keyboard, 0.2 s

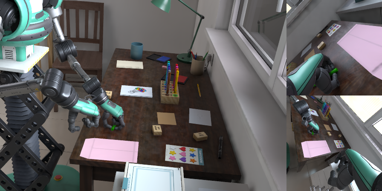R -145 580 888, 0 100 0, 80 0 60, 14, tips 18 26 107, 17 67 108, 7 44 74, -10 40 66, -21 39 60. L -69 784 1221, 2 100 1, -98 2 19, 3, tips 17 -32 106, 18 -58 108, 7 -43 73, -10 -41 64, -21 -40 58. Base. Camera 780, 3 44 90, 100 -8 0

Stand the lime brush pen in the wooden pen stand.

L> a1 r22 w3 i2 x1
